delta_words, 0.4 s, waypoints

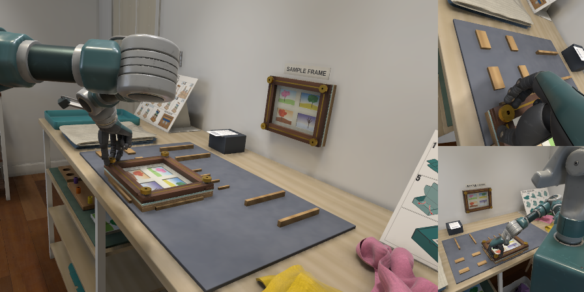R -289 325 904, 1 100 0, 16 0 99, 35, tips 15 22 124, 24 72 125, 6 72 125, -10 40 66, -21 39 59. Base. Camera 1188, 3 27 96, 100 -10 0

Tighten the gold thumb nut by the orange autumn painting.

R right 2 away 1 ccw 33 open 1t500500500i499500500m500500500r500500500l500500500 B500500500
